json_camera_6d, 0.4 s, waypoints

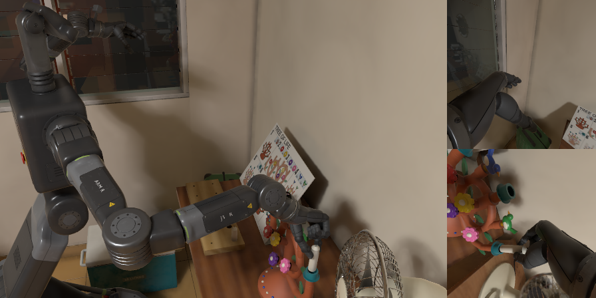R 223 246 973, 31 94 13, 75 -33 58, 8, tips 16 30 124, 16 60 126, 7 45 62, -10 43 56, -22 42 51. L -333 -411 1530, 75 58 32, -28 72 -64, 96, tips 15 12 123, 21 -106 124, 4 -106 125, -13 -107 122, -28 -104 102. Base. Camera 971, 1 -87 -49
{"right": {"position": [0.223, 0.246, 0.973], "rotation": [-0.585, 0.084, 0.806, 0.749, -0.326, 0.577], "gripper": 0.008, "thumb": [0.016, 0.030, 0.124], "index": [0.016, 0.060, 0.126], "middle": [0.007, 0.045, 0.062], "ring": [-0.010, 0.043, 0.056], "little": [-0.022, 0.042, 0.051]}, "left": {"position": [-0.333, -0.411, 1.530], "rotation": [0.602, -0.387, -0.699, -0.280, 0.717, -0.638], "gripper": 0.096, "thumb": [0.015, 0.012, 0.123], "index": [0.021, -0.106, 0.124], "middle": [0.004, -0.106, 0.125], "ring": [-0.013, -0.107, 0.122], "little": [-0.028, -0.104, 0.102]}, "base": [0.000, 0.000, 0.000]}

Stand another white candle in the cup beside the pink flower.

{"right": {"position": [0.224, 0.253, 0.977], "rotation": [-0.582, 0.091, 0.808, 0.749, -0.327, 0.576], "gripper": 0.000, "thumb": [0.017, 0.040, 0.122], "index": [0.017, 0.050, 0.123], "middle": [0.007, 0.045, 0.062], "ring": [-0.011, 0.043, 0.055], "little": [-0.021, 0.041, 0.052]}, "left": {"position": [-0.333, -0.411, 1.529], "rotation": [0.602, -0.388, -0.698, -0.279, 0.716, -0.640], "gripper": 0.096, "thumb": [0.015, 0.012, 0.123], "index": [0.021, -0.106, 0.124], "middle": [0.004, -0.106, 0.125], "ring": [-0.013, -0.107, 0.122], "little": [-0.028, -0.104, 0.102]}, "base": [0.000, -0.001, -0.001]}
